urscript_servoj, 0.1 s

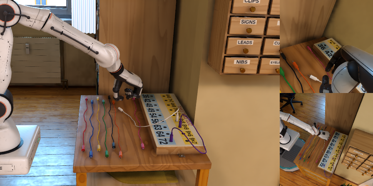R joints -13 4 117 28 34 -45, 572 224 845, -9 18 -98, 90 44 0, 3, tips 24 48 154, 25 85 157, 9 61 105, -14 57 94, -30 55 85. Torso joints 332. Base. Camera 454 -1250 1438, 12 93 -35, 99 -11 5
servoj([-0.2320, 0.0641, 2.0420, 0.4859, 0.5857, -0.7855])
rq_move(249)
set_thumb([0.024, 0.048, 0.154])
set_index([0.025, 0.085, 0.157])
set_middle([0.009, 0.061, 0.105])
set_ring([-0.014, 0.057, 0.094])
set_little([-0.030, 0.055, 0.085])
set_torso([0.332])
set_base([0.000, 0.000, 0.0000])

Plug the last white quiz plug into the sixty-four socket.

servoj([-0.2440, 0.0905, 2.0968, 0.6014, 0.5071, -0.8582])
rq_move(248)
set_thumb([0.024, 0.048, 0.155])
set_index([0.025, 0.084, 0.157])
set_ring([-0.014, 0.057, 0.093])
set_base([0.000, 0.000, -0.0001])
